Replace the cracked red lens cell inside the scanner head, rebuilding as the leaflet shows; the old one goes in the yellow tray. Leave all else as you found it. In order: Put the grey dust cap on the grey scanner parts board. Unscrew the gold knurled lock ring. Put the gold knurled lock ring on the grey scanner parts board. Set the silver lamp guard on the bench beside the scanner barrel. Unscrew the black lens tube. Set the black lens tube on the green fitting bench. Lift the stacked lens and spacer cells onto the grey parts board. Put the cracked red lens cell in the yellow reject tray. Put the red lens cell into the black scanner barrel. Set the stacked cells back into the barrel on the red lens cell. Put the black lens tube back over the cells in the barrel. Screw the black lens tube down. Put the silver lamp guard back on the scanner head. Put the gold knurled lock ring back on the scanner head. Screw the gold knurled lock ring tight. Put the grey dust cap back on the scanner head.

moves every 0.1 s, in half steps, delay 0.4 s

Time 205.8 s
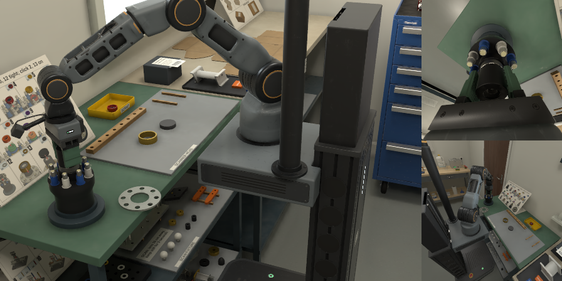C528 R406663534499600500441499580048e479581565

R500500500500412500500
R500500500500394500500
R500500500500390500500
R500500502500390500500
R500500502500392500500
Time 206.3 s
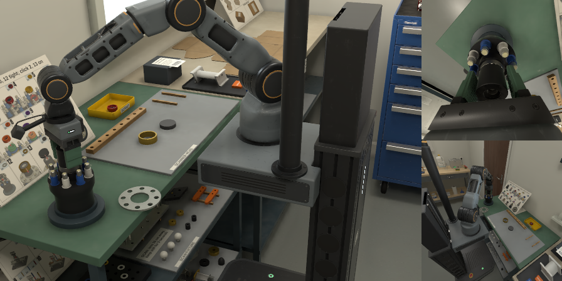C528 R406663534499600500429499571056e478581565

R500500500500392500500
R500500500500390500500
R500500500500390500500
R500498500500390500500
R500498500500392500500
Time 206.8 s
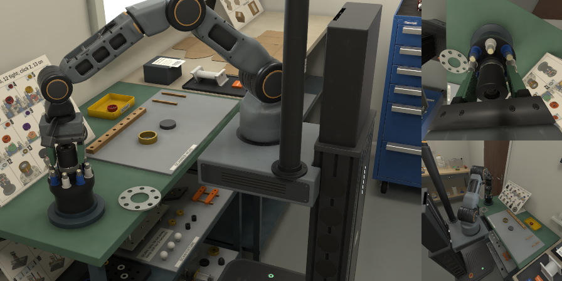C528 R406663534499600500403499476056e479581565

R500500500502392500500
R500500500502390500500
R502500500500390500500
R502500500500392500500
R500500502500392500500
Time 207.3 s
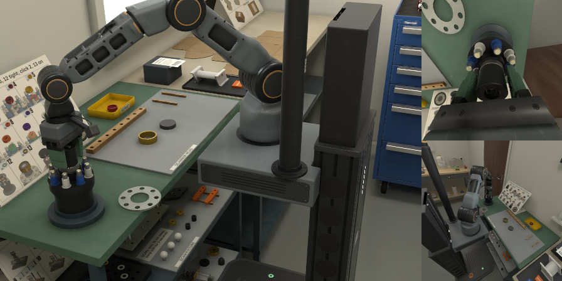C528 R406663534499600500472499404056e479581565

R498500500500390500500
R500500500500390500500
R500500500500392500500
R500500500500392500500
R500500500502392500500
